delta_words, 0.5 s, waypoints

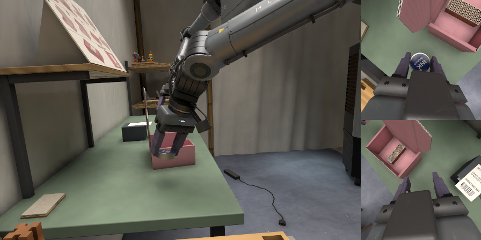R -74 112 962, -32 77 -55, -87 -1 49, 60. L -52 177 562, -38 89 25, 83 21 51, 53. Base. Camera 268, -1 17 99, 100 6 0

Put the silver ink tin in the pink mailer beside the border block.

R left 1 away 1 L right 27 up 24 away 127 tipnear 6 cw 17 tipright 15 close 2 B500500500
